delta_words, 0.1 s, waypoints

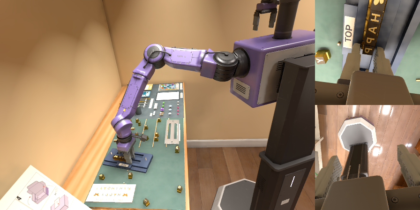R 580 230 1166, 0 100 0, 96 0 27, 94. L -211 682 682, 0 100 0, 31 0 95, 24. Base. Camera 729, -6 50 86, 99 11 0

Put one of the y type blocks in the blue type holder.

R away 1 L right 1 up 17 near 1 tipaway 0 B500500500
